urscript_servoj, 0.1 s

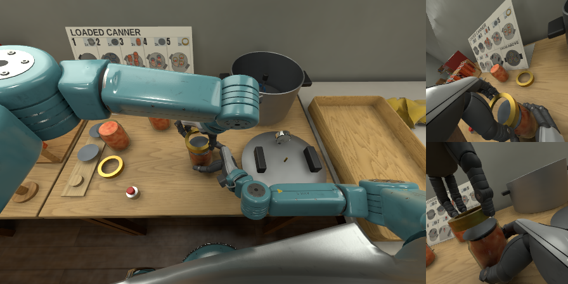R joints 30 38 -78 121 -38 -61 154, 430 -38 833, 47 76 -44, 85 -52 0, 66, tips 15 6 124, 24 86 125, 6 88 125. L joints 99 -6 -99 95 68 -111 142, 428 -35 935, 0 1 -100, -73 -68 0, 68, tips 15 -6 124, 24 -90 126, 6 -89 125. Torso joints 279. Base. Camera 149 -15 1322, 55 -12 -82, -21 -98 0
servoj([0.5321, 0.6673, -1.3589, 2.1065, -0.6706, -1.0577, 2.6899]) # right
rq_move(79) # right
set_thumb([0.015, 0.006, 0.124]) # right
set_index([0.024, 0.086, 0.125]) # right
set_middle([0.006, 0.088, 0.125]) # right
servoj([1.7231, -0.1127, -1.7271, 1.6621, 1.1818, -1.9443, 2.4820]) # left
rq_move(73) # left
set_thumb([0.015, -0.006, 0.124]) # left
set_index([0.024, -0.090, 0.126]) # left
set_middle([0.006, -0.089, 0.125]) # left
set_torso([0.279])
set_base([0.000, 0.000, 0.0000])

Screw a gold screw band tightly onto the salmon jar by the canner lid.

servoj([0.5319, 0.6680, -1.3590, 2.1057, -0.6715, -1.0562, 2.6917]) # right
rq_move(118) # right
set_thumb([0.017, 0.039, 0.120]) # right
set_index([0.023, 0.069, 0.124]) # right
set_middle([0.006, 0.072, 0.123]) # right
servoj([1.7218, -0.1146, -1.7262, 1.6591, 1.1760, -1.9433, 2.4806]) # left
rq_move(113) # left
set_thumb([0.016, -0.033, 0.121]) # left
set_index([0.023, -0.076, 0.125]) # left
set_middle([0.006, -0.075, 0.123]) # left
